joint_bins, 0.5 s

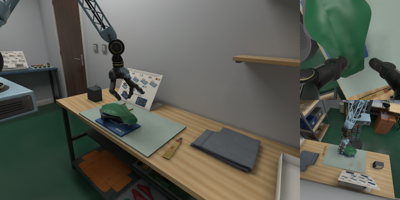R joints -14 32 -32 124 34 28 -15, 595 -131 202, 7 -3 -100, 87 -48 8, 38, tips 0 -15 176, 30 125 157, 0 46 178, -30 124 157. Torso joints 583. Base. Camera -36 -726 514, 79 50 -36, 55 -84 4

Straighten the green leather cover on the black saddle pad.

103 136 114 122 135 139 184 64 128 128 128 128 128 128 128 128 128 128 128 128 128 128 128 128
